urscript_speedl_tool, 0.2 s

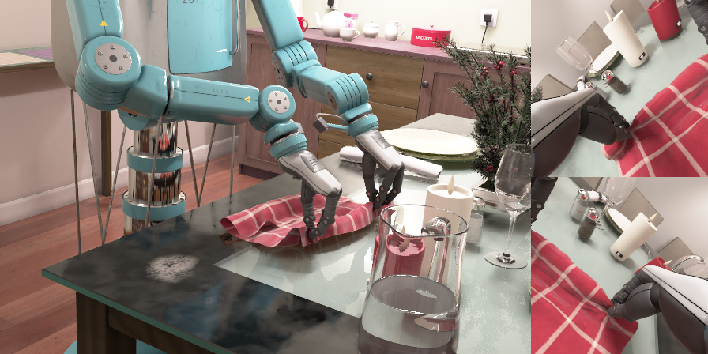R 116 450 1130, 0 100 0, 78 0 -62, 0, tips 15 38 126, 21 51 126, 4 48 126. L 250 450 1295, 0 100 0, -78 0 62, 0, tips 15 -38 125, 22 -50 126, 4 -47 126. Base. Camera 490, 2 30 95, 100 -6 0

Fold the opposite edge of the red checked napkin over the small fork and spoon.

speedl(in_tool([0.003, -0.005, -0.005, 0.00, 0.00, 0.00]), a=5) # right
rq_move(255) # right
set_thumb([0.000, 0.000, 0.000]) # right
set_index([0.000, 0.000, 0.000]) # right
set_middle([0.000, 0.000, 0.000]) # right
speedl(in_tool([0.001, 0.000, -0.006, 0.00, 0.00, 0.00]), a=5) # left
rq_move(254) # left
set_thumb([0.000, 0.000, 0.000]) # left
set_index([0.000, 0.000, 0.000]) # left
set_middle([0.000, 0.000, 0.000]) # left
set_base([0.000, 0.000, 0.00])
